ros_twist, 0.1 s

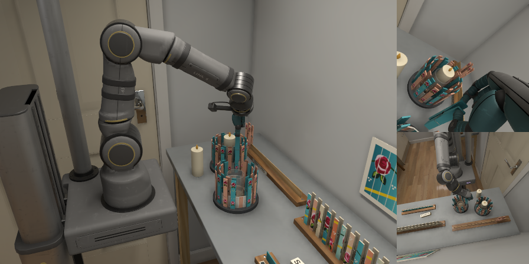R 419 62 202, 0 1 -100, 52 85 1, 5, tips 14 26 91, 15 48 92, 5 38 53. Base. Camera 38 -751 634, 27 86 -43, 95 -30 -2

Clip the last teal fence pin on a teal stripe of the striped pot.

twist: {linear: {x: -0.004, y: -0.012, z: -0.085}, angular: {x: 0.00, y: 0.00, z: 0.00}}
gripper: {position: 0.000}
thumb: {thumb_x: 0.000, thumb_y: 0.000, thumb_z: 0.000}
index: {index_x: 0.000, index_y: 0.000, index_z: 0.000}
middle: {middle_x: 0.000, middle_y: 0.000, middle_z: 0.000}
cmd_vel: {linear: {x: 0.000, y: 0.000}, angular: {z: 0.00}}
